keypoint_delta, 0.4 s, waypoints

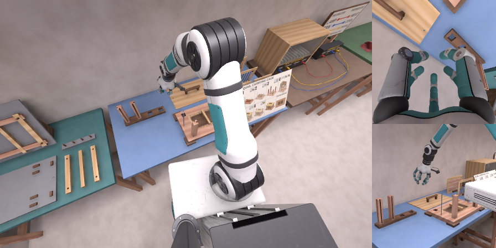R -121 679 653, -17 92 36, -98 -12 -16, 48, tips 0 -32 147, 31 -10 147, 19 26 146, -19 26 147, -31 -10 147. Base. Camera 937, 0 87 50, 100 0 0

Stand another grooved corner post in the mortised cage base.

R346514496516511463517521426i500500500m501501500r501500500l500500500 B500500500
